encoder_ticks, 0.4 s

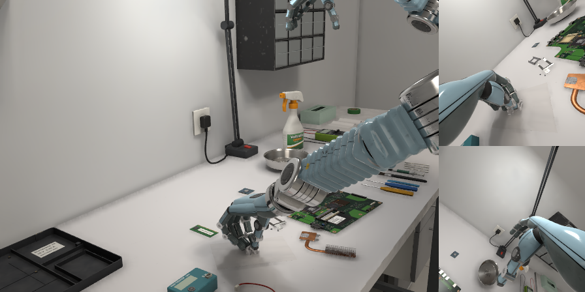R joints 93 45 -38 99 54 -104 57, 596 -58 459, 0 0 -100, 100 0 0, 108, tips 16 23 126, 25 155 127, 7 155 127, -11 156 122, -28 156 103. L joints 29 84 -57 99 42 -11 42, 517 366 27, 0 0 -100, -97 26 0, 0, tips 16 -81 126, 24 -93 128, 6 -94 128, -11 -90 122, -27 -93 106. Torso joints 373. Camera 36 1075 491, 59 -75 -28, -79 -61 -4
3106,2563,1615,3174,2661,861,2702,108,16,23,126,25,155,127,7,155,127,-11,156,122,-28,156,103,2376,3008,1401,3172,2530,1925,2530,0,16,-81,126,24,-93,128,6,-94,128,-11,-90,122,-27,-93,106,373

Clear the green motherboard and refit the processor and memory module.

3106,2562,1614,3174,2660,861,2702,108,16,23,126,25,155,127,7,155,127,-11,156,122,-28,156,103,2375,3008,1403,3173,2529,1924,2531,26,16,-66,128,26,-113,128,6,-113,128,-11,-111,123,-28,-114,107,373
